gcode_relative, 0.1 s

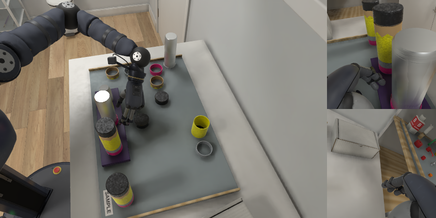R 465 -197 253, 0 0 -100, 100 0 0, 96, tips 15 -12 123, 21 106 124, 4 106 125, -13 107 122, -28 104 102. L 361 316 76, -45 -26 -85, -51 86 0, 67, tips 16 -6 124, 24 -88 126, 6 -87 125, -10 -42 59, -22 -40 53. Base. Camera 604 -95 772, -11 56 -83, 98 22 2

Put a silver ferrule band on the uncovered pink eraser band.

T2 G91 G1 X22.5 Y0.2 Z4.9 A0.5 B-1.3 C1.8 S68.4
T2 M100 (ring) 0.0 -1.2 -1.1
T2 M100 (little) 0.2 1.0 -0.4
